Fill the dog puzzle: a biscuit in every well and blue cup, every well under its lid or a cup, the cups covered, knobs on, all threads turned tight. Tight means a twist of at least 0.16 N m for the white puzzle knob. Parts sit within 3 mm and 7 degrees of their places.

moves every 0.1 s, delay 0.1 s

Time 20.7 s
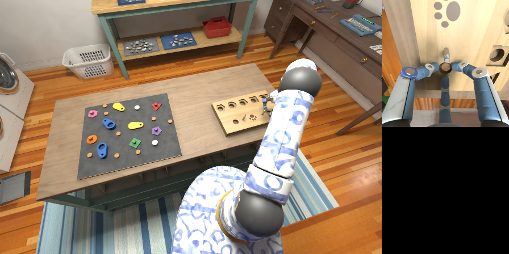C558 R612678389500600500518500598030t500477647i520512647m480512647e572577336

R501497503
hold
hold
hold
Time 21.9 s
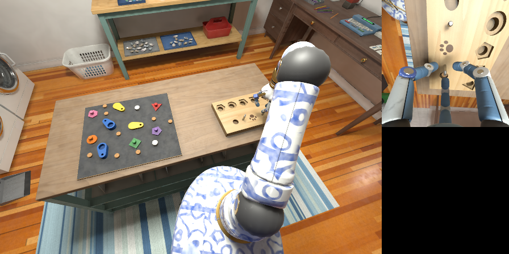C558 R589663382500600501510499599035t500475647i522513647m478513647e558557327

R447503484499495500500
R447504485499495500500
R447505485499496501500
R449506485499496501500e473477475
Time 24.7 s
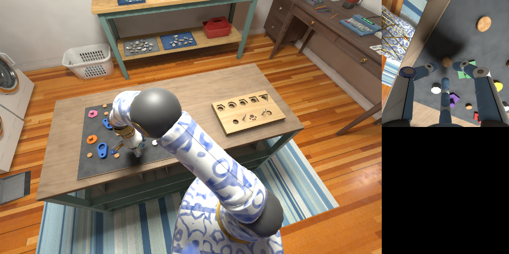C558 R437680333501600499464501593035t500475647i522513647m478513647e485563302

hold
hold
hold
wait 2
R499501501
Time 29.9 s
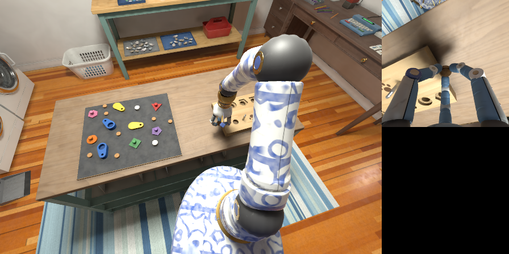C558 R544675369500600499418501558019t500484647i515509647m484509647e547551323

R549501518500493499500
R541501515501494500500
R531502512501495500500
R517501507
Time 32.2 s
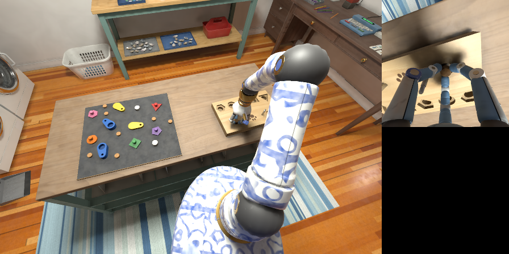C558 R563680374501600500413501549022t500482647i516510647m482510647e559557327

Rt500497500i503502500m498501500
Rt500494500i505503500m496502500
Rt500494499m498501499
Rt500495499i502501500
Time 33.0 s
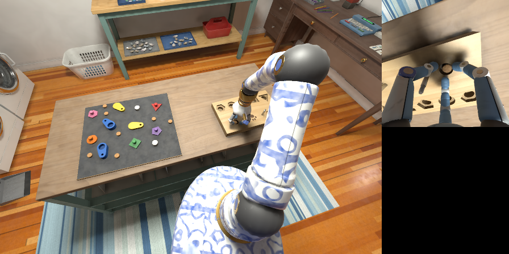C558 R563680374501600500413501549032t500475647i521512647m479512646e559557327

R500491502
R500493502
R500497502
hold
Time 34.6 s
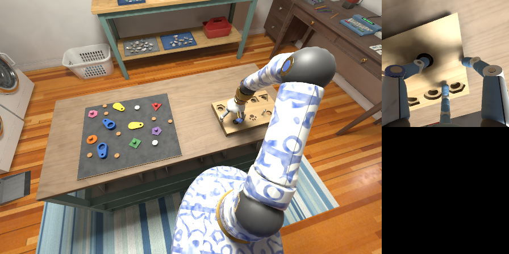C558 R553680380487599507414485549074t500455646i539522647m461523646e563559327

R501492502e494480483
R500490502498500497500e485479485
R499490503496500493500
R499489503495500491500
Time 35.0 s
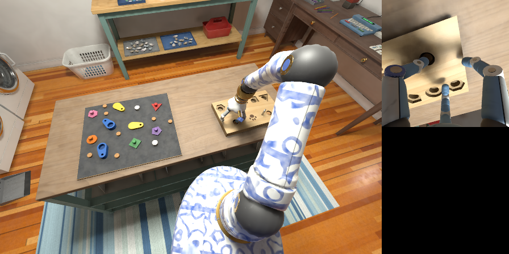C558 R554677379489599506414487549074t500455646i539522647m461523646e561557326

R499491502495500491500
R499495503496500494500
R500499503
hold
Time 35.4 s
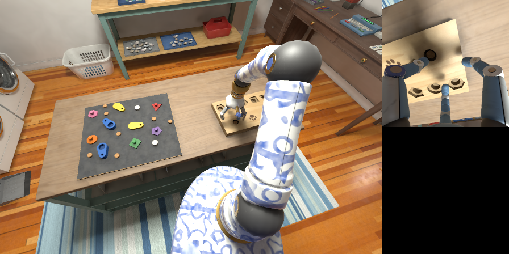C558 R554673380500600500413500549075t500455646i539522647m461523646e552555327

hold
R493497499t500503500i497499500m502499500
R483493496t500508500i493496500m507496500
R470494491t500512500i490494500m510494500
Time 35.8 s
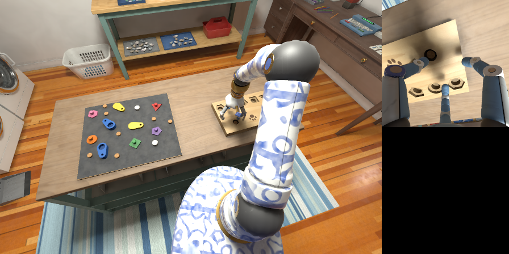C558 R553672379501600499413501549074t500455647i539522647m461522646e552555326

R458498486t500512500i489494500m510494500
R452500484t500512500i489494500m510494500
R450502483500499501500t500501500i498499499m501499500
R449503482t500505499i493496498m506497499
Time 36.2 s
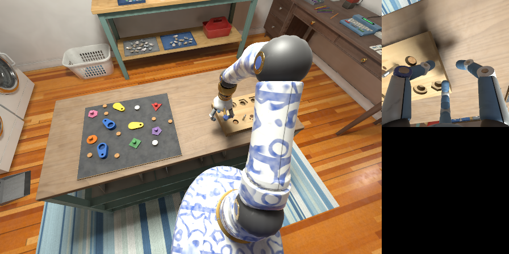C558 R536670373501600500413501549046t500470647i527516647m472516646e543550323

R448503483t500503500i497498500m503498500
R448503483t500504500
R448504483t500501500
R448504483t500504499i495497498m506497499
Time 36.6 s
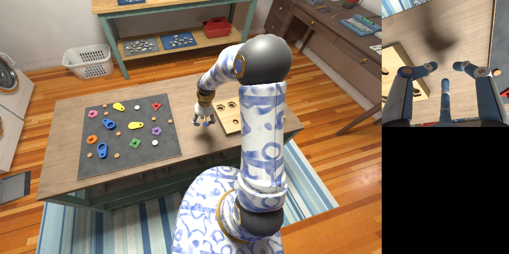C558 R514671365500600500413500549037t500474646i522513646m476513646e532548320

R448504482t500501500i499499500m501500500
R448504483i501500500
R449504483t500498501m499501501
R448504483
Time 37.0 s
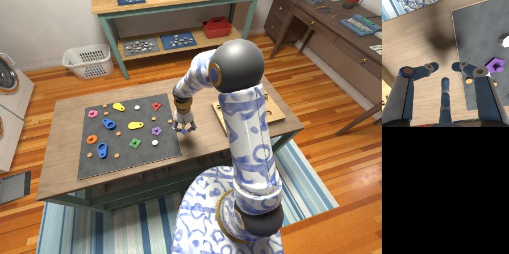C558 R491672357501600500413500549033t500476646i521512646m478513646e520549317

R448504483
R449504483499499501500
R448504482
R448504482
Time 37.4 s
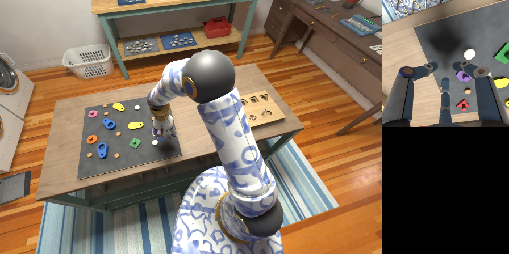C558 R469673349501600500412501548035t500474647i522512646m478513647e508553314

R448504483
R448505483
R448505483
R449505483
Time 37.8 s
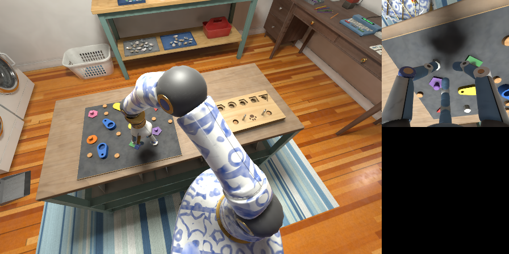C558 R443675339501600500412501548035t500474647i522512646m478513647e493561310

R449506483
R448507482
R451508483
R461510488
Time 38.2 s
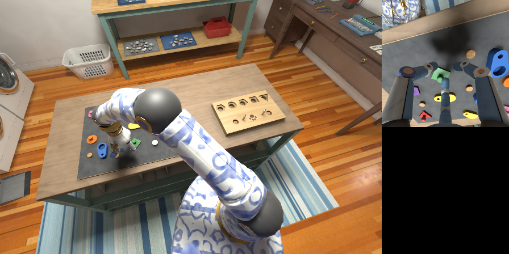C558 R421677331501600500412501548035t500474647i522512646m478513647e480572306

R472512492
R485508497
hold
hold
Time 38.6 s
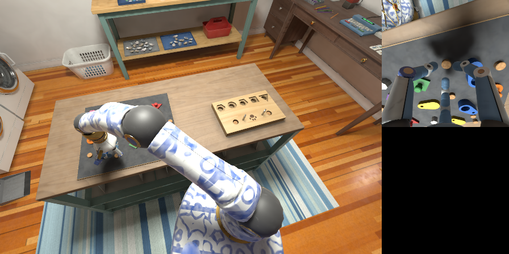C558 R411680328501600500412501548035t500474647i522512646m478513647e476578304

hold
R499507501
R499512501
R499514502
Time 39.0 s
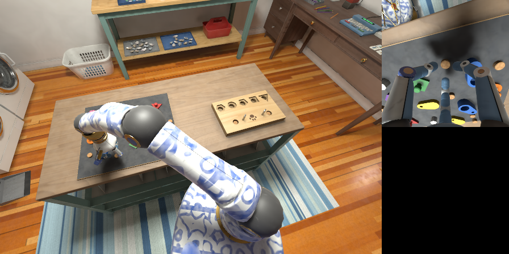C558 R411682328500600500412500548035t500474647i522512646m478513647e475579304

R499514502
R499511502
R500508501
R500504501
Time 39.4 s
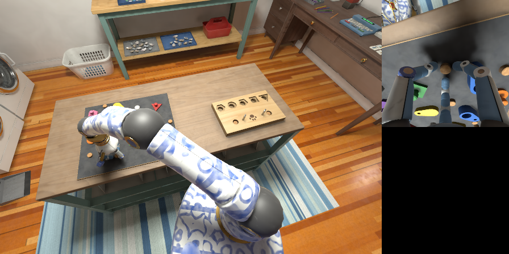C558 R411686328500600500412500548035t500474647i522512646m478513647e475582305

hold
hold
Rt500506500i496498500m505497500
hold
Rt500506500m505497500
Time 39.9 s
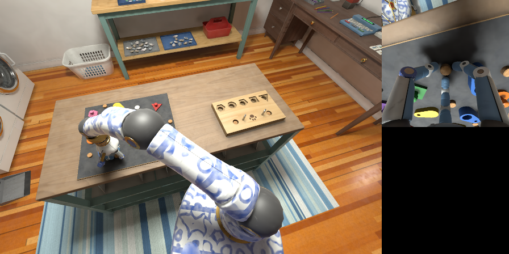C558 R411687328500600500412500548030t500477647i520512646m480512647e475582305

Rt500506500i496498500m505497500
Rt500506500m505497500
Rt500503499i496498500m505497499
Rt500503498i496498498m504497497
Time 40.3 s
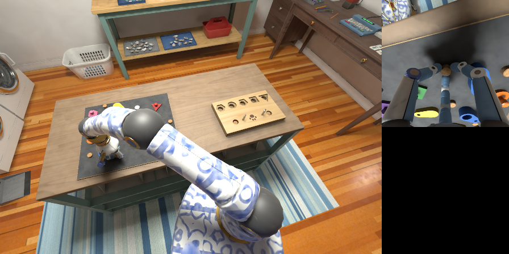C558 R411687328500600500412500548021t500483647i518510647m485509648e475582305

R499502501t500506497i492495496m508495495
Rt500507496i492495495m509495495
Rt500507497m508495496
hold
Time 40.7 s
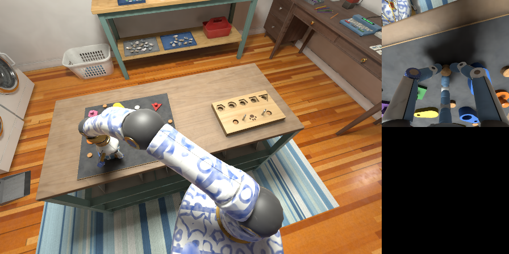C558 R411687328500600500412500548019t500484646i517509646m485509646e475582305

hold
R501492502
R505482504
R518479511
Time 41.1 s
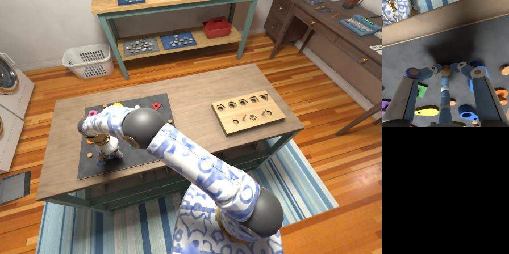C558 R411684328500600500412500548019t500484646i517509646m485509646e475581305

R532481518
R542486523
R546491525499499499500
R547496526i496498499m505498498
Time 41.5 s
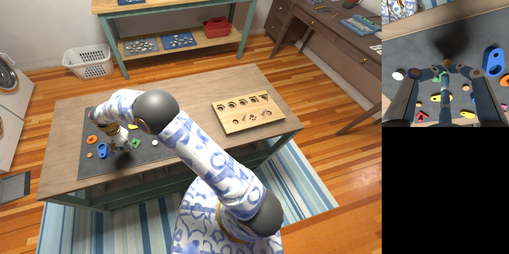C558 R429676337499600500412500547006t500489644i511506643m492505643e487567309

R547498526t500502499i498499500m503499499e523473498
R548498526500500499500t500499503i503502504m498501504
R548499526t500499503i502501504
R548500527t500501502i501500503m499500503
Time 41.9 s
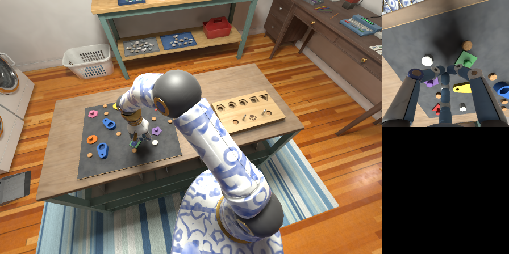C558 R447675346500600500412500547006t500489646i511506645m492505645e495561313

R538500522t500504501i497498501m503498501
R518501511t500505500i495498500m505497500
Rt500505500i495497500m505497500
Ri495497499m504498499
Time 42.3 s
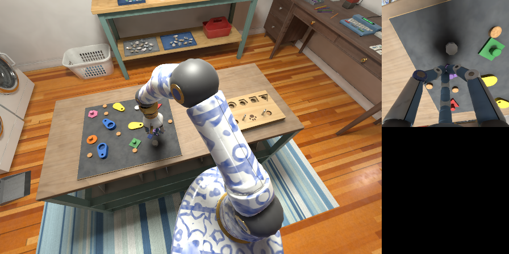C558 R460675353500600500412500547001t500493648i508505647m493504648e503558317

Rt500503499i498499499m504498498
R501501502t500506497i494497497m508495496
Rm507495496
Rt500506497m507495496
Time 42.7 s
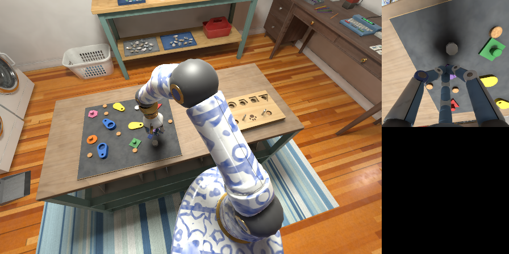C558 R460674353500600500412500547000t500494648i507505647m494504648e503558317

R497498499500502500500t500502498i497498498m504497497
R493493497500505500500t500492499i506503499m494503498
R485494492500513500500t500483499i513507499m486507498
R475500486500523500500t500483500i514508500m485508500
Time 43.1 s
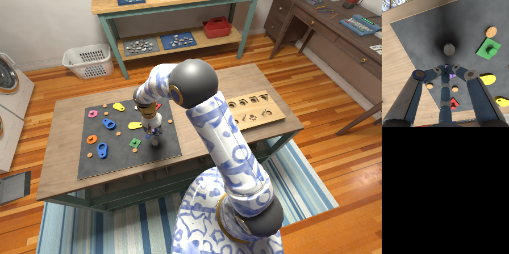C558 R457672351500600500417500556011t500486647i512507646m489506646e501557314

R467507480500530500500
R464510478499533500500
R463512477499534501500
R464513477500533501500
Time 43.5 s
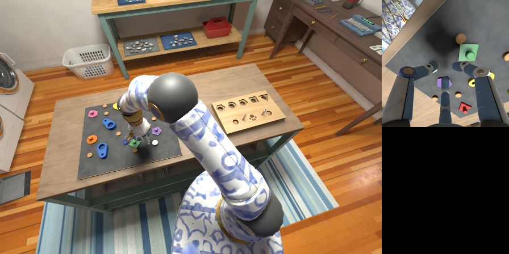C558 R444675342500600499447501585034t500475647i522512647m479512647e493560309

R471513482500527500500
R479513488500520500500
R488510494500511501500
R495505498
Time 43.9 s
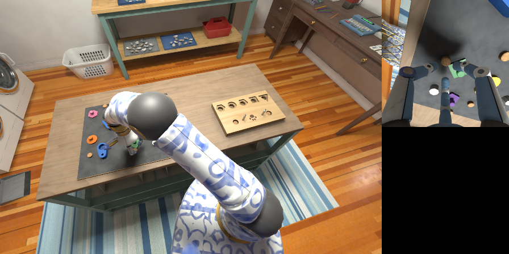C558 R433680335500600500480500598034t500475647i522513647m478512647e483566303

hold
R500501502500500500500
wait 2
R499505501
R499510501
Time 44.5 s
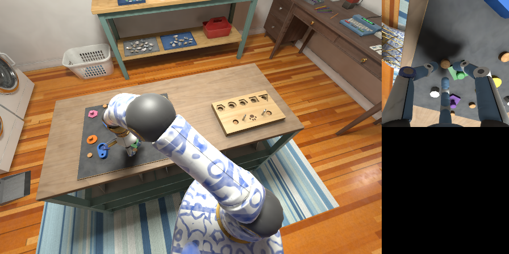C558 R432680335500600500482500598034t500475647i522513647m478512647e482567302

R499513502
R499514502
R499512502
R500510501
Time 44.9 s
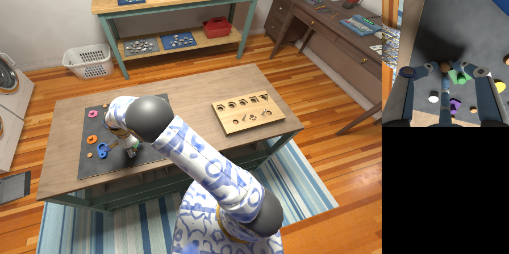C558 R432685335500600500482500598034t500475647i522513647m478512647e481569303

R500506501
hold
hold
Rt500505500i497498500m505498500
Rt500506500i496498500m506497500
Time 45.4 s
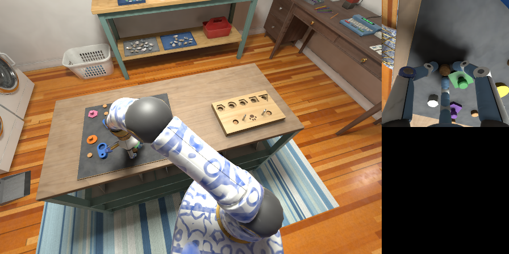C558 R432687335500600500482500598035t500475647i522513647m478512647e480570304

Rt500506500i496498500m506497499
Rt500506500i496498500m506497499
Rt500506500i496497500m505497500
Rt500501500i499500500m505497500
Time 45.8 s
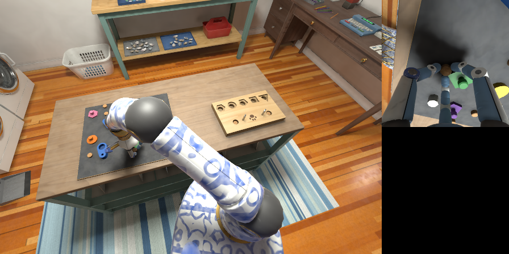C558 R432687335500600500482500598022t500482647i518511647m484509647e480570304

Rt500504498i496497498m504498498
Rt500507496i491495495m508496495
Rt500506497i493496496m506497496
Rt500505498i494496497m505497497
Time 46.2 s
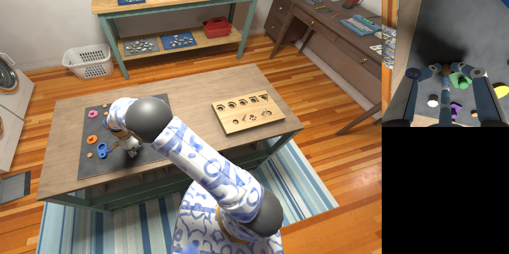C558 R432687335500600500482500598019t500483647i517510646m486508647e480570304

hold
hold
R502492502
R506482505m506496497
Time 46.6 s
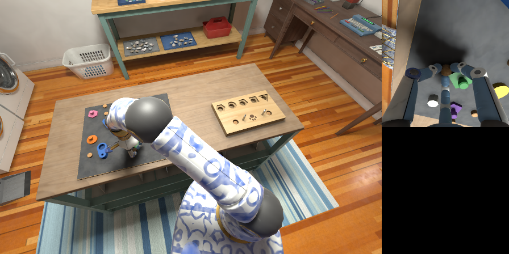C558 R432687335500600500482500598020t500483647i517510646m486508646e480570304

R520480512
R533484520i493496497
R542489525t500506497
R546494526500500499500m507496496
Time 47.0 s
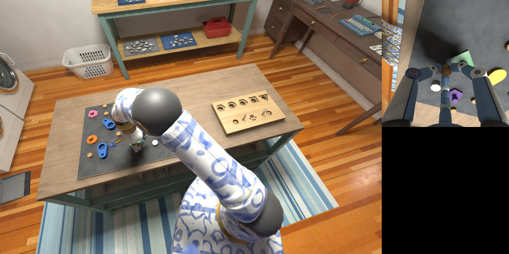C558 R442678341499600500482500598019t500483647i517510646m486508646e489561306

R547496527i492496497
R548498528t500506497i492495496m508496496
R548499528
R547499528
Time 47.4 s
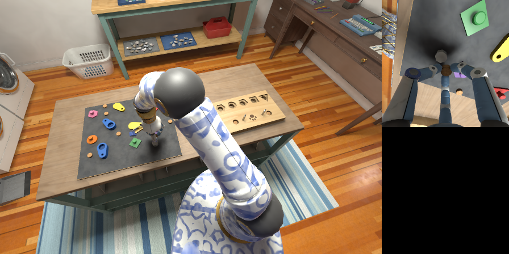C558 R463676352500600500482500598019t500484646i517510646m486508646e500557313

R547499527
R548500527
R547500527
R547500528
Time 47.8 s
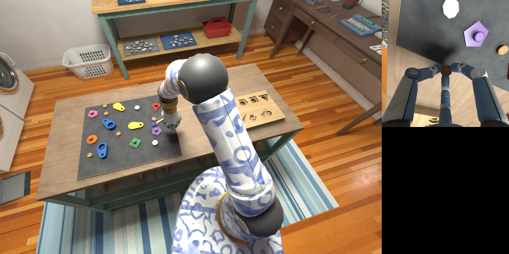C558 R481675361500600500482500598019t500483646i517510646m486508646e509555317

R547501528
R548501528500500499500
R548501527
R548501527
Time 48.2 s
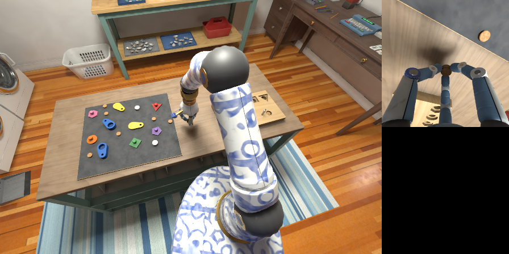C558 R502675373500600500482500598019t500483646i517510646m486508646e519556324

R548501527
R548501528
R547501528
R548501528
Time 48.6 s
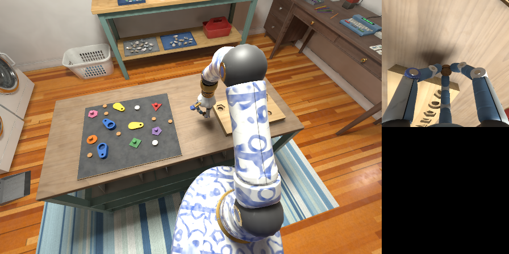C558 R526675385500600499482501598019t500483646i517510646m486508646e533560331

R548501528
R548501528
R548502528
R547502527
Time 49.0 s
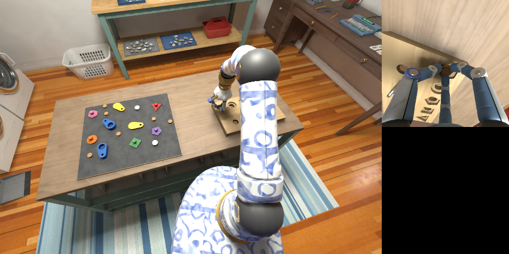C558 R547675396500600499482501598019t500483646i517510646m486508646e544568337

R539501523
R530501518
R516502511
R505502506501500499500
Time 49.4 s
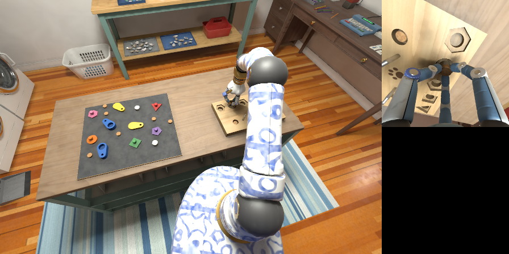C558 R561675403500600499482501598019t500483646i517510646m486508646e550573340

hold
hold
R501505502
R501509501
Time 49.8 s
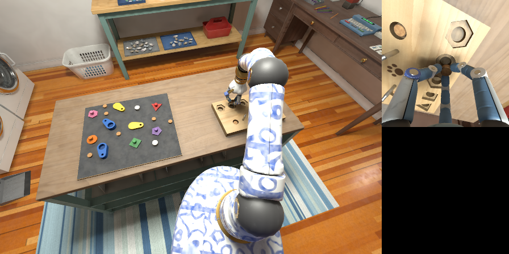C558 R562675404501600500482500598019t500483646i517510646m486508646e551573340

R501512502
R501513503
R501511503
R501508503
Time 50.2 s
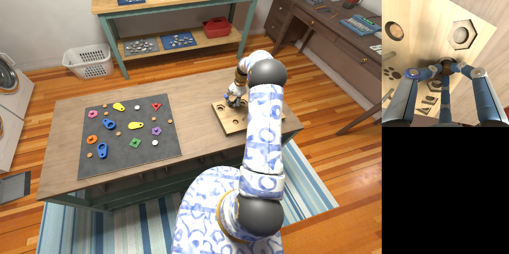C558 R562679404501600500482500598019t500483646i517510646m486508646e551576341

R500505503500500501500
R500503503
hold
hold
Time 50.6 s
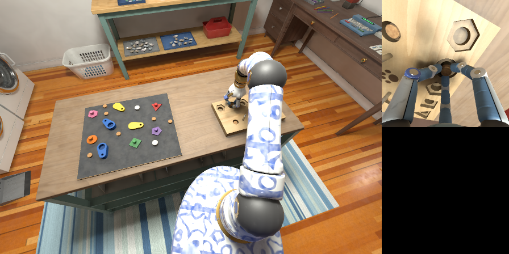C558 R562681404500600500482500598019t500483646i517510646m486508646e552576341

hold
hold
R501502504
hold
hold
R501501503
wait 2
Rt500503499i496498498m504498498
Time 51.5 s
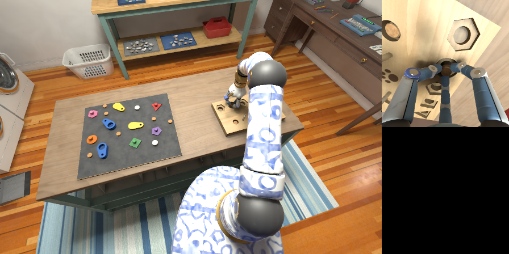C558 R562681404500600500482500598019t500483646i517510646m486508646e552576341

Rt500499500i499500500m501500500
Ri501500500m499500500
Rt500499500i501501500m499501500
Rt500498500i502501500m498501500
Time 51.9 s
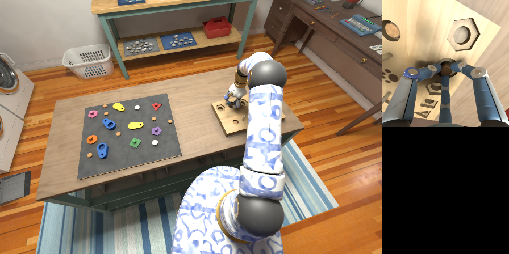C558 R562681404500600500482500598022t500482647i519511647m485509646e552576341

Rt500497500i502501500m498502500
Rt500496500i502501500m497502500
Rm497502500
Rt500498500i500500499m497501500
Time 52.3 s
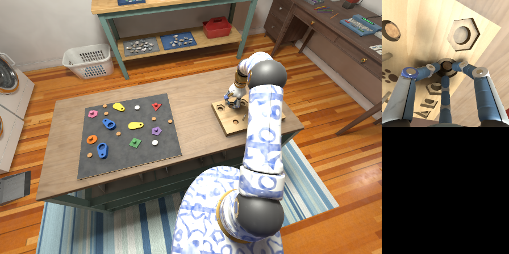C558 R562681404500600500482500598029t500478647i521512647m482511646e552576341

Ri499500500
R500500503
R500496503
R501493503e494475488
R501491503e494474487
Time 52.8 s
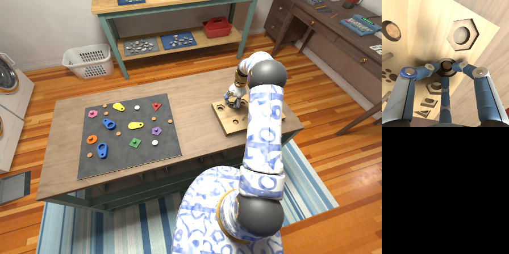C558 R562679404500600500482500598030t500477647i520512647m480511646e551575341

R500493503
R500497503i501500500
hold
hold
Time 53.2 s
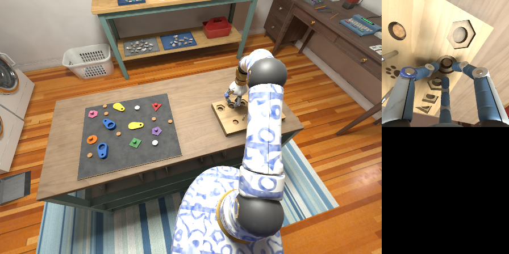C558 R562676404500600500482500598031t500477647i520512647m480511646e550574340

hold
R494496501t500498500i502501500m498501500
R485492499500499500500
R470494494500498500500t500498500
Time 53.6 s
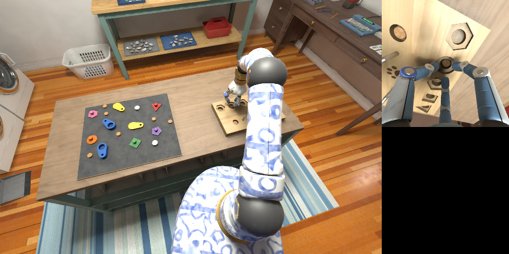C558 R559674403500600500481500598033t500475647i522513647m479512646e549572339

R458499491500498500500
R451503489499497500500
R448505487499497500500
R448505487499497500500
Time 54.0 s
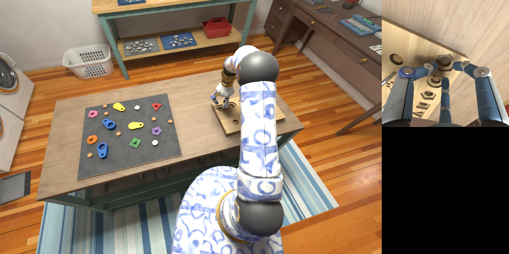C558 R539674397500600500477500597035t500474647i522513647m478512646e538566336

R448505487499497500500
R448506488500497500500
R447506488500497500500
R446506487499497501500
